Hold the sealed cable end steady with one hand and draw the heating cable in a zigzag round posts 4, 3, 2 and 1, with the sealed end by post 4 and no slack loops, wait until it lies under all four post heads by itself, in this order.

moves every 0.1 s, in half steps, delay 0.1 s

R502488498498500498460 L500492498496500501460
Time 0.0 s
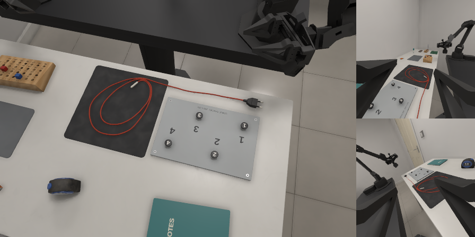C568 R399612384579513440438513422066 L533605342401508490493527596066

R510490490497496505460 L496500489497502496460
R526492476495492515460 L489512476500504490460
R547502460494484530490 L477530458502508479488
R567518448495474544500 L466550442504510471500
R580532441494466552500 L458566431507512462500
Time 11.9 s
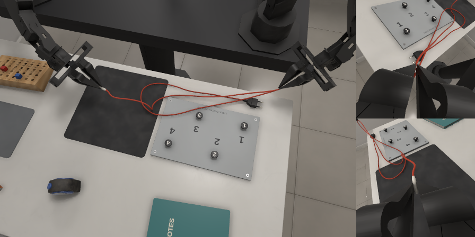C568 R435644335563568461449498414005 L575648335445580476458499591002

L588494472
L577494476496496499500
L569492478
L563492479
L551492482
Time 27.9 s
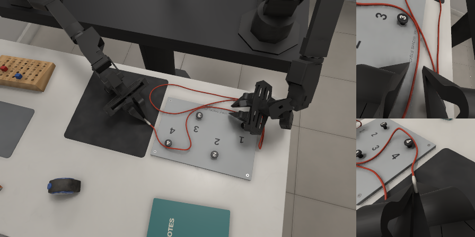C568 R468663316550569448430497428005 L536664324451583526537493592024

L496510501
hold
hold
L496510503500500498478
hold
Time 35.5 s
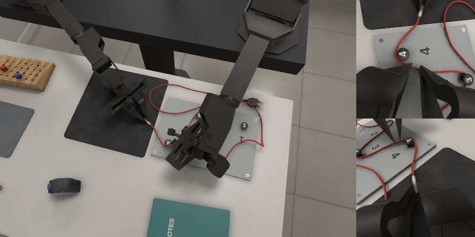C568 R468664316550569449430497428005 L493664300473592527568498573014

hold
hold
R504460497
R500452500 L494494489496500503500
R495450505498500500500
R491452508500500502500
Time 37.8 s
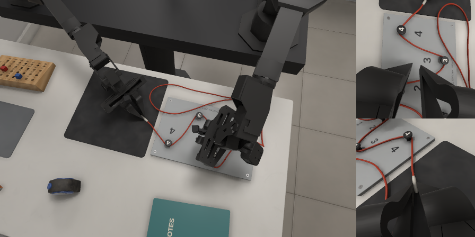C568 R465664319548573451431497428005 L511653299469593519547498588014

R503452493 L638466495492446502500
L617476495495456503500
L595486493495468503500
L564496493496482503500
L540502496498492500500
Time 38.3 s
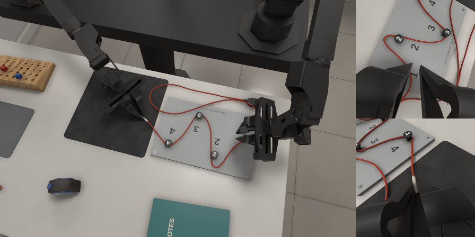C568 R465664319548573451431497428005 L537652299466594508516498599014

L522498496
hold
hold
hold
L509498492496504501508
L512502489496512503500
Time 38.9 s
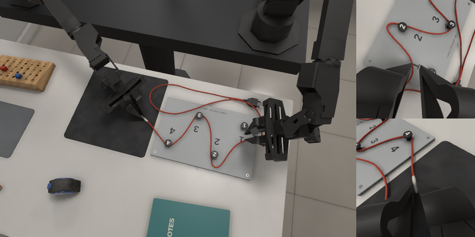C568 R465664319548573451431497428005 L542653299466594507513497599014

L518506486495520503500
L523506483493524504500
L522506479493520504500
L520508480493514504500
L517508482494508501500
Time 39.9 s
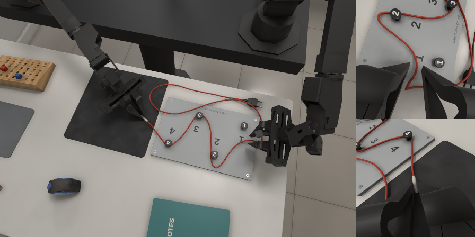C568 R465664319548573451431497428005 L547659298466593511529499596022

L506490489
L504496491496498501500
L505502495498498500500
L506508499
L507510503
L507508503
hold
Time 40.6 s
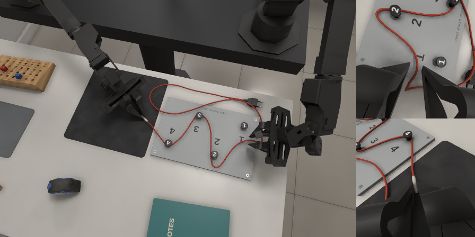C568 R465664319548573451431497428005 L547661298466593511529499596022

hold
hold
L503494495500500502478
hold
hold
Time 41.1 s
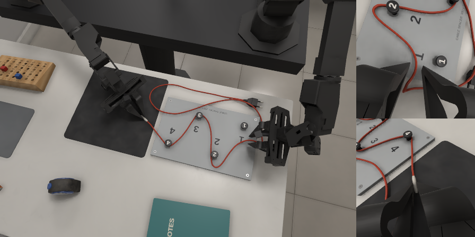C568 R465664319548573451431497428005 L547662299466593512529498596022

hold
hold
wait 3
L511480492492498502500
L518474496490498502500
L529474511
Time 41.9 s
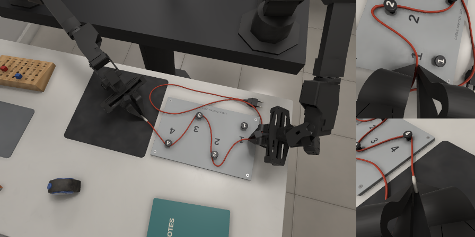C568 R465664319548573451431497428005 L547663300466593513530498596003

L535474524490496502500
L538478535493496504500
L535482542493494505500
L531478543495494505500
L524472540495494505500
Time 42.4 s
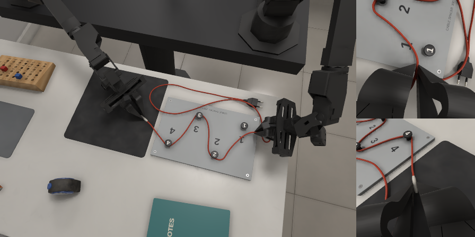C568 R465664319548573451431497428005 L553662306464593511529500596003

L507460533
L489452529
L474458532494500501500
L459468541
L451480549
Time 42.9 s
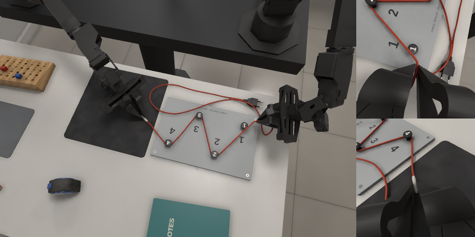C568 R465664319548573451431497428005 L552658314462592509526501596003

L449486551
L452494544
L460502536
L473514528502502498500
L484520522504502499500
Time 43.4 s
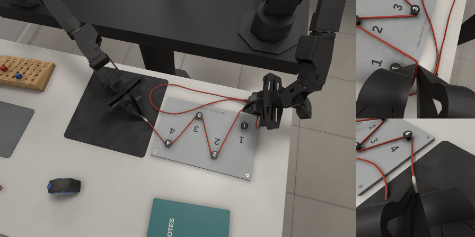C568 R465664319548573451431497428005 L543657321461592508526502597003

L491518518506502499500
hold
hold
hold
L498508513
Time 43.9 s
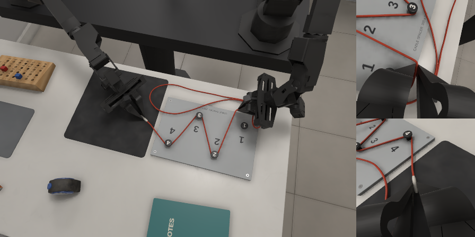C568 R465664319548573451431497428005 L541660323462592509526501597003

L500514512
L508522509502502500500
L515524501502500500500
L526518487500500500500
L535510473
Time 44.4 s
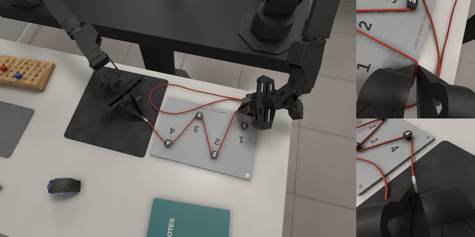C568 R465664319548573451431497428005 L542664323462592510525500597003

L544502463498500500500
L545496458
L544494454
L545492450
L540492443
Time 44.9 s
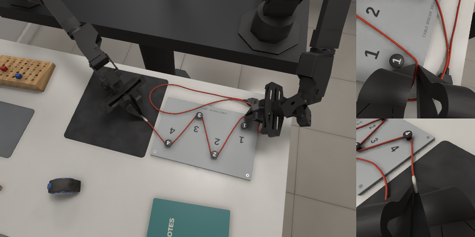C568 R465664319548573451431497428005 L547665318461592512527499596003

L537492440
L525490444
L520490449
L517490454
hold
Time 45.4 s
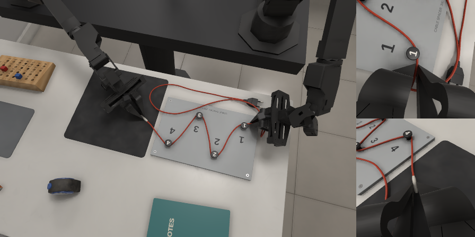C568 R465664319548573451431497428005 L550665312462591513528499596003

hold
hold
hold
hold
R504452491493500495510
hold
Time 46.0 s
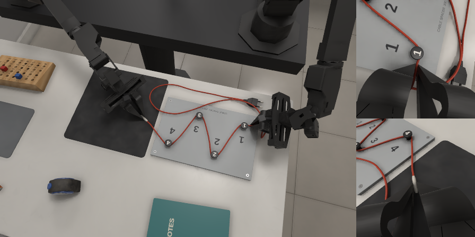C568 R465664319548573451431497428005 L551665311462592512528499596003

L514490479
L520490480495496503500
L526492476495498505500
L538490474496500511500
L549490470499500515500
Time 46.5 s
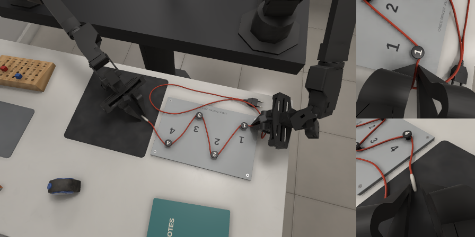C568 R465664319548573451430497428015 L551665311460591513529499596003

L558490462498498513500
L564490454496494509500
L567490446493494505500
L569488437493496504500
L569490427493502505500
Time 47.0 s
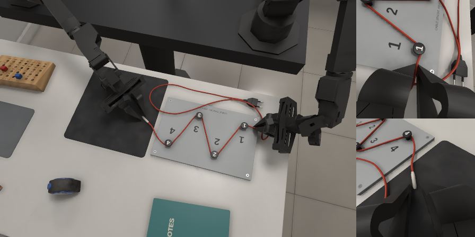C568 R465664319548573451430497428015 L553665310453586519535498594003

L567490419491508508500
L565490418489508508500
L565490418485502505500
L567490419482492502500
R508456490 L498486492496500501500
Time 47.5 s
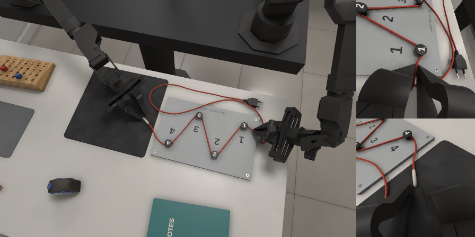C568 R465664319548573451430497428015 L552665307450580534550495586003

L498486492494498499500
hold
R508458490
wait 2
L505480493494498499500
L507472496
L513468504493494497500
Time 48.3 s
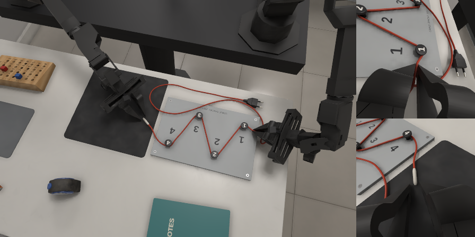C568 R465664319547573451431497428015 L551665307450579536552494585003

L516466511491488496500
L518470517488474490500
L514476518485460485500
L509478515482448483500
L505480513480442484500
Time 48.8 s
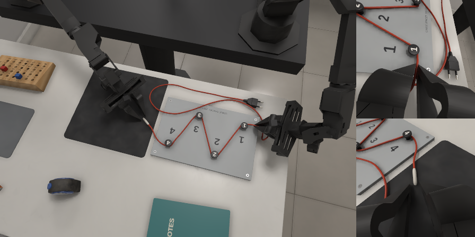C568 R465664319547573451431497428015 L553664311450582529543494590003

L506482511481442485500
L509484513482446489500
L515486511484458493500
L523486512487472496500
L533486510
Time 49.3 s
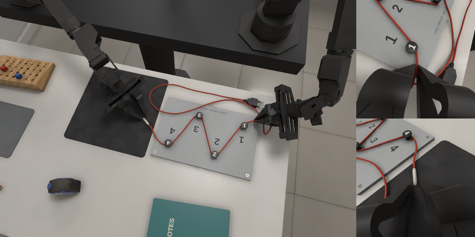C568 R465664319547573451431497428015 L553663315452588504508500600003

L541486510
L551488512
L562488512495492497500
L568490515
L575492518
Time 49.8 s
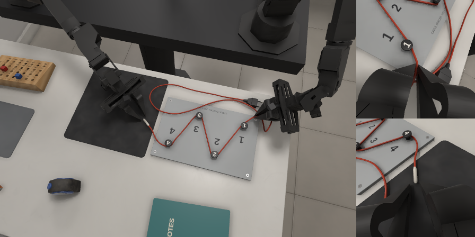C568 R465664319548573451431497428016 L554663318452588500505503600003

L577492519
L573492516
L562492514
hold
hold
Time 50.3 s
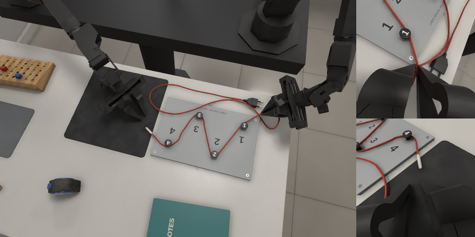C568 R465664319548573451431497428015 L560663321452587499503503600003

hold
hold
L526490499
hold
hold
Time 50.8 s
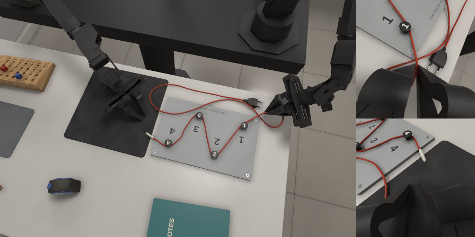C568 R465664319548573451431497428015 L562663322452588499502502600003

hold
L518490496
hold
hold
hold
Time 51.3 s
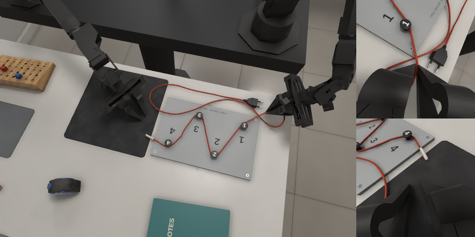C568 R465664319548573451431497428015 L563663322453588499502502600003

hold
L515494481498498498500
L514496467498500498500
L512496447498504498500
L507494433498510500500
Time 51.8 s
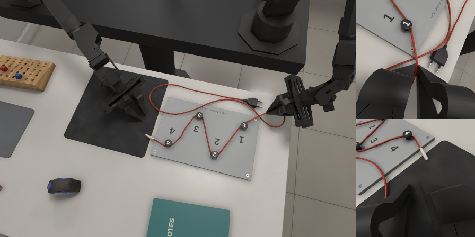C568 R465664319548573451431497428015 L564663321453588499502502600003

L502492428499524504500
L496492427498540509500
L490492429498542509500
L484490430497538507500
L476492431497538507500
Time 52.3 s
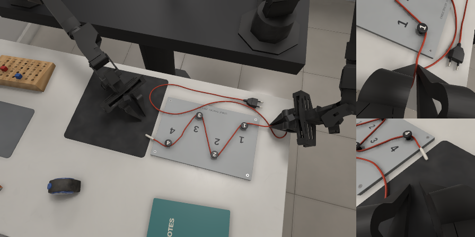C568 R465664319548573451431497428015 L564664310450586508519501598003

L473492434497540507500
L474494444497540507500
L479492455497538505500
L488490470496526503500
hold
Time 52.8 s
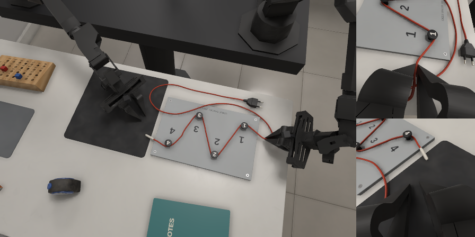C568 R465664319548573451431497428015 L559665300450584523543501590003

L501488484
hold
R506454491 L501488485494502501515
R507432493
R505408497 L501484485
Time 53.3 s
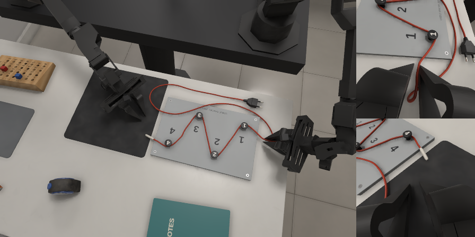C568 R465664319548573451431497428015 L559665299451583526548501588018

R498390500 L500464482492500500500
R491374504492498491500 L500442478490500500500
R475368515489494488500 L499422476
R455368527487490484500 L497402476
R436364537484488479500 L499400484490496500500
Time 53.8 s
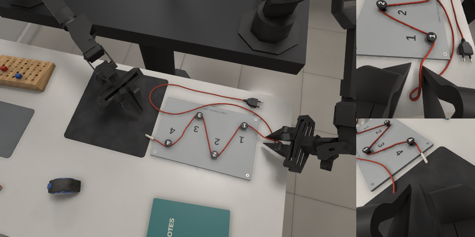C568 R463655323549573453433497426015 L558661299451583526549501587018

R424364546483486477500 L503406493490492502500
R423366552483486475500 L509420502491482504500
R425372556485486476500 L515432511491472508500
R438384547485490476500 L520444520494464509500
R450400536488494480500 L520448520492460512500
